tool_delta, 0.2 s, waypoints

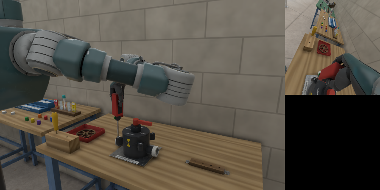R -126 261 903, 0 100 0, -57 0 82, 37, tips 13 19 124, 20 71 125, 4 73 125, -13 65 122, -28 68 109. Base. Camera 538, 0 24 97, 100 1 0

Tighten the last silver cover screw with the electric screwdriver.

R500500506500500499485t501521496i500488497m499492497r501500500l500500500 B500500500
